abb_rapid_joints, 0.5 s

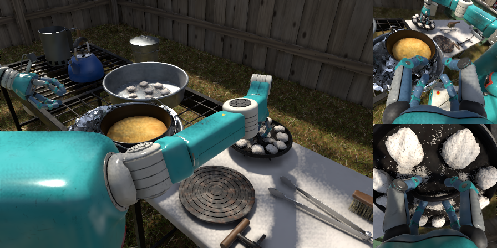R joints 77 69 -72 35 -83 80 -164, 566 -630 65, 4 -4 -100, 84 -55 6, 59, tips 0 -42 125, 34 0 124, 0 31 123, -32 0 123. L joints 73 57 -38 117 -67 52 -47, 430 34 298, -2 -90 -43, -43 -38 82, 39, tips 0 27 123, 26 0 123, 0 -26 123, -26 0 123. Torso joints 215. Camera -383 -357 754, 83 0 -56, 0 -100 0
T_ROB_R: MoveAbsJ [76.5,68.6,-71.9,34.9,-83.0,79.9,-164.3], vmax, fine, tool0;
T_ROB_R: g_MoveTo 59.3;
T_ROB_R: Set_thumb [0.0,-41.5,124.6];
T_ROB_R: Set_index [34.0,0.0,124.1];
T_ROB_R: Set_middle [0.0,31.2,123.2];
T_ROB_R: Set_ring [-32.1,0.0,123.4];
T_ROB_L: MoveAbsJ [72.6,56.5,-37.9,116.7,-67.2,51.8,-47.4], vmax, fine, tool0;
T_ROB_L: g_MoveTo 39.5;
T_ROB_L: Set_thumb [0.0,26.7,123.3];
T_ROB_L: Set_index [26.2,0.0,122.9];
T_ROB_L: Set_middle [0.0,-26.2,122.9];
T_ROB_L: Set_ring [-26.2,0.0,122.9];
Set_torso [215.4];

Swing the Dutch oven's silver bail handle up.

T_ROB_R: MoveAbsJ [84.2,71.1,-71.9,38.2,-83.1,90.1,-148.6], vmax, fine, tool0;
T_ROB_R: g_MoveTo 50.5;
T_ROB_R: Set_thumb [0.0,-32.5,123.2];
T_ROB_R: Set_index [32.0,0.0,123.1];
T_ROB_R: Set_middle [0.0,31.6,123.2];
T_ROB_R: Set_ring [-31.5,0.0,123.0];
T_ROB_L: g_MoveTo 39.6;
T_ROB_L: Set_thumb [0.0,26.5,123.5];
T_ROB_L: Set_index [26.5,0.0,123.0];
T_ROB_L: Set_middle [0.0,-26.5,123.0];
T_ROB_L: Set_ring [-26.6,0.0,123.0];
